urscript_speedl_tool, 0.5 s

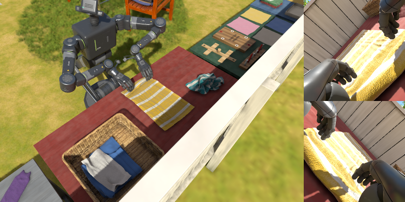R -157 1136 1005, 25 94 -24, 84 -33 -43, 60, tips 15 9 124, 21 84 125, 4 84 125, -13 85 121, -27 87 109. L -30 1136 1118, 25 94 -23, -46 33 82, 60, tips 15 -9 125, 21 -84 126, 4 -84 125, -12 -85 122, -28 -87 109. Base. Camera 1951, 1 79 61, 100 -2 0

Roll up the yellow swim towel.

speedl(in_tool([0.002, -0.003, 0.012, 0.00, 0.00, 0.00]), a=5) # right
rq_move(95) # right
set_thumb([0.000, 0.000, 0.000]) # right
set_index([0.000, 0.000, 0.000]) # right
set_middle([0.000, 0.000, 0.000]) # right
set_ring([0.000, 0.000, 0.000]) # right
set_little([0.000, 0.000, 0.000]) # right
speedl(in_tool([0.000, 0.005, 0.012, 0.00, 0.00, 0.00]), a=5) # left
rq_move(96) # left
set_thumb([0.000, 0.000, 0.000]) # left
set_index([0.000, 0.000, 0.000]) # left
set_middle([0.000, 0.000, 0.000]) # left
set_ring([0.000, 0.000, 0.000]) # left
set_little([0.000, 0.000, 0.000]) # left
set_base([0.000, 0.000, 0.000])
